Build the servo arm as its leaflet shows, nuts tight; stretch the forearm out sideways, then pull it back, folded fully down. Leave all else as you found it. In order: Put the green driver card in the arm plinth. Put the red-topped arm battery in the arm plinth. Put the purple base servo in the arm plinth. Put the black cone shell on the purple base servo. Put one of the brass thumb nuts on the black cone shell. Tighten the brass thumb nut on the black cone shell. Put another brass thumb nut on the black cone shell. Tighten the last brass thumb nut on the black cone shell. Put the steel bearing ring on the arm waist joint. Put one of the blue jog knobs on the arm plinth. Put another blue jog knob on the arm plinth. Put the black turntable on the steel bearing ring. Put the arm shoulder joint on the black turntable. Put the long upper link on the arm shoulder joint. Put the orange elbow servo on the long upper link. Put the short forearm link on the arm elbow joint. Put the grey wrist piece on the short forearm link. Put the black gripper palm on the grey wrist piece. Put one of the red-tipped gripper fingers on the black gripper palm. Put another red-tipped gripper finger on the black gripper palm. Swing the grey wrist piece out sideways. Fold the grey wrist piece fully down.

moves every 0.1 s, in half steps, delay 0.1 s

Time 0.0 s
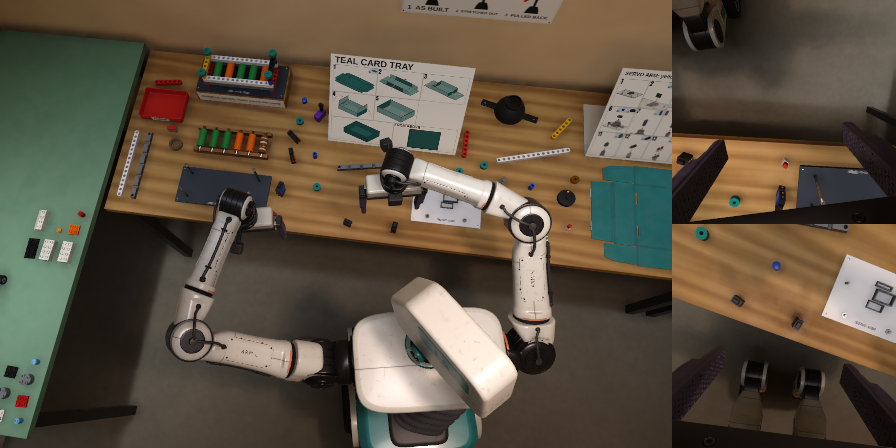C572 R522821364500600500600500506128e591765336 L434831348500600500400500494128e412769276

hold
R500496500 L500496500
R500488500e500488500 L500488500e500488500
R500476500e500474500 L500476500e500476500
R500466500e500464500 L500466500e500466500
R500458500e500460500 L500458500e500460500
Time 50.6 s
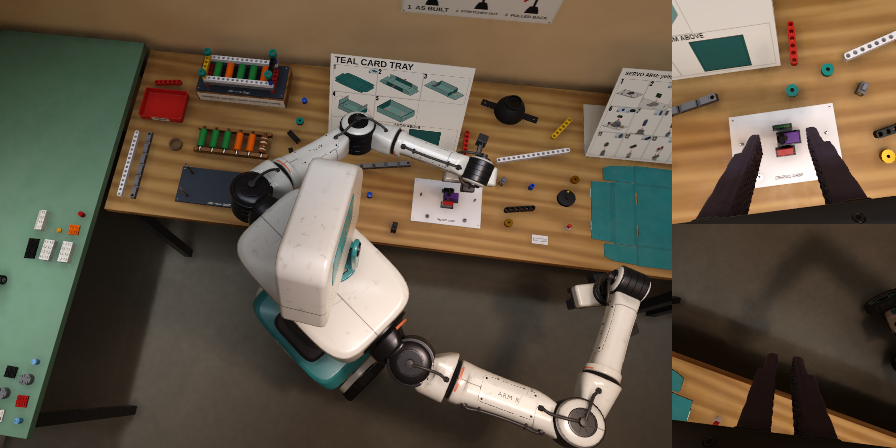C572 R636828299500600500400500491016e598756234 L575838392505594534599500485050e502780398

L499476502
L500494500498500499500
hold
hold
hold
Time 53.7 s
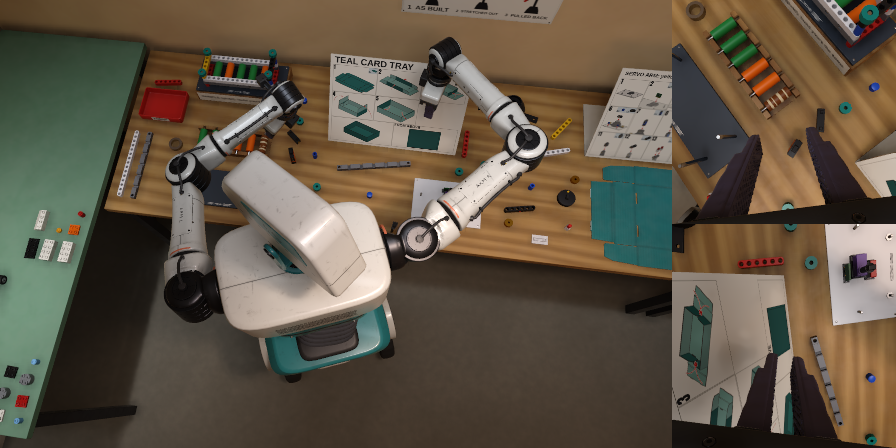C572 R551829440500600500460500408016e592756373 L440832430474594521559499580050e401777372

B500500553
L502500501 B500500547
B500500541
R503500500 B500500534
B500500526
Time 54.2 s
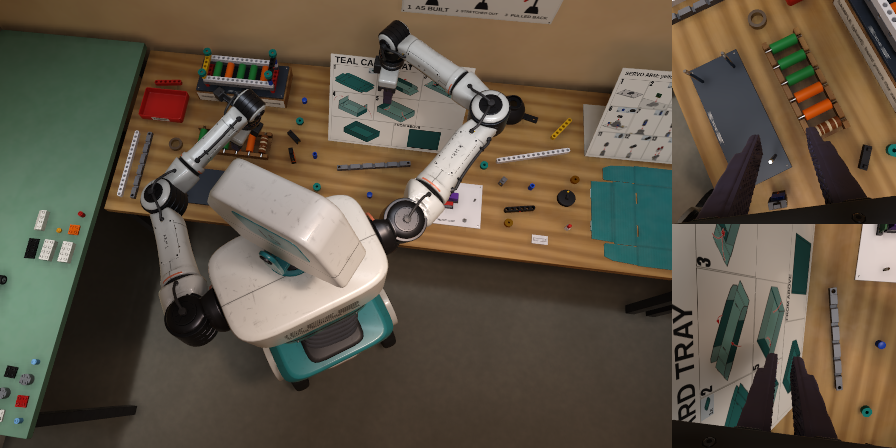C572 R522829452500600500479500402016e572756397 L415832421470594515542499591050e387777354

B500500518
L503500500 B500500510
R503500500 L502500501499502502500 B500500505
L502500501 B497500505
L500500500500500500500 B493500511
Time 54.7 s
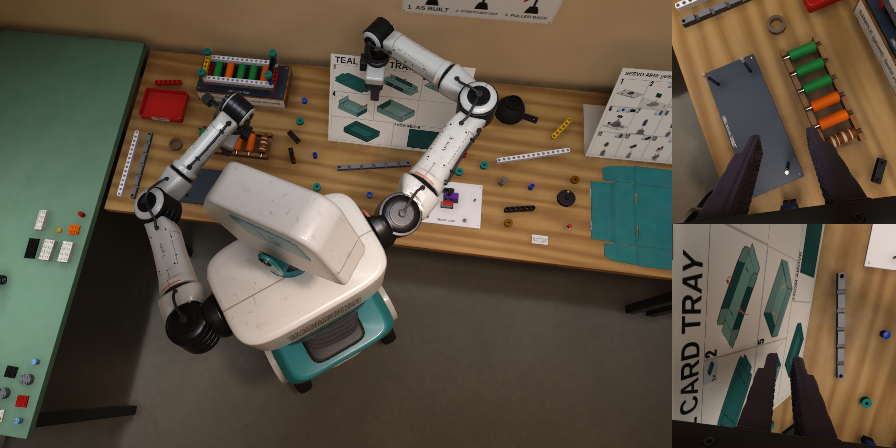C572 R516829454500600500483500401016e569756400 L410832418469594513539500592050e385777350

B489500519
B486500527
R497500500 B482499534
B478499540
B475499546
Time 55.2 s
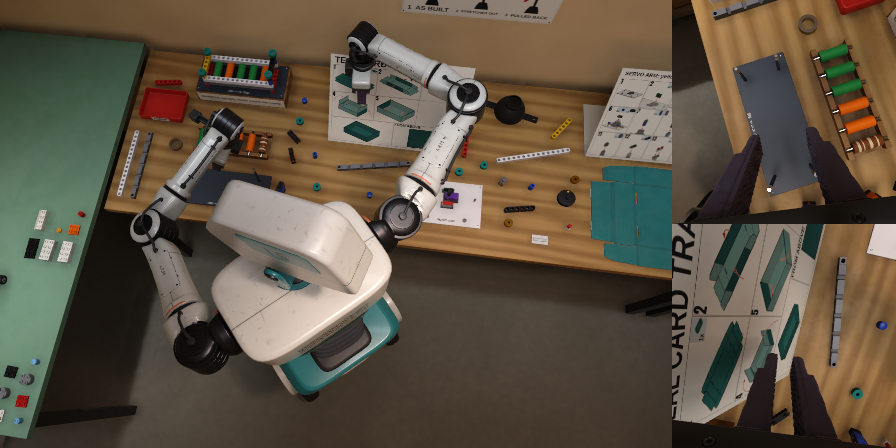C572 R504829451500600500493500400016e563756402 L403832405468594510530500595050e385777337

R500498497 L500498497 B472499552
B469498558
B466498563
R500500500 B464498567
B462497570
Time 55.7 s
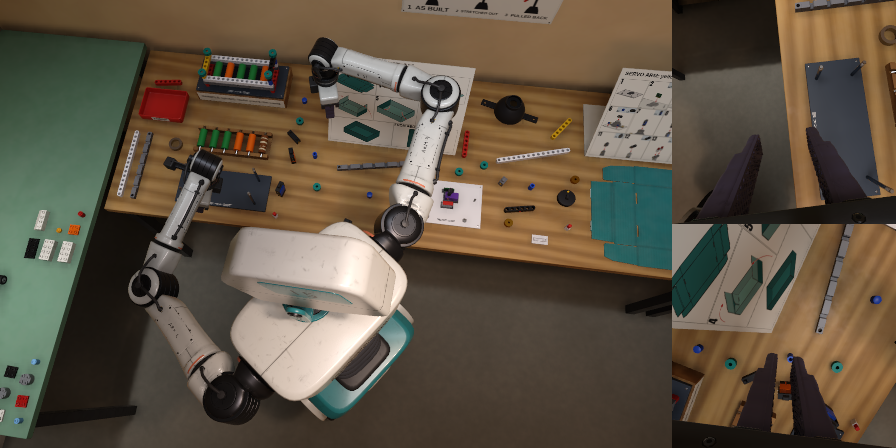C572 R477828437500600500518500402016e545756405 L390832368466594502506499600050e389777295

L498500499 B460497574
R500500500 B458497577
B457497579
B456497580
B456497581
